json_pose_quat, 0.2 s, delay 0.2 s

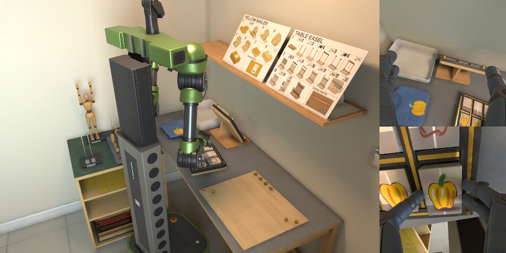R 272 -30 59, 0 1 -100, -40 -92 0, 55, tips 0 -36 146, 12 35 147, -12 35 147. L 475 324 516, 81 -18 -55, -14 -98 11, 126, tips 0 75 145, 12 -74 147, -12 -74 147. Base. Camera -790 -1274 1268, 54 67 -50, 77 -64 -3
{"right": {"position": [0.272, -0.030, 0.059], "rotation": [0.003, -0.979, 0.206, 0.003], "gripper": 0.055, "thumb": [0.000, -0.036, 0.146], "index": [0.012, 0.035, 0.147], "middle": [-0.012, 0.035, 0.147]}, "left": {"position": [0.475, 0.324, 0.516], "rotation": [0.083, 0.880, -0.038, 0.467], "gripper": 0.126, "thumb": [0.000, 0.075, 0.145], "index": [0.012, -0.074, 0.147], "middle": [-0.012, -0.074, 0.147]}, "base": [0.000, 0.000, 0.000]}

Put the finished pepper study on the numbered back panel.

{"right": {"position": [0.274, -0.029, 0.052], "rotation": [0.002, -0.979, 0.205, 0.004], "gripper": 0.052, "thumb": [0.000, -0.035, 0.146], "index": [0.012, 0.034, 0.147], "middle": [-0.012, 0.034, 0.147]}, "left": {"rotation": [0.082, 0.879, -0.038, 0.467]}}
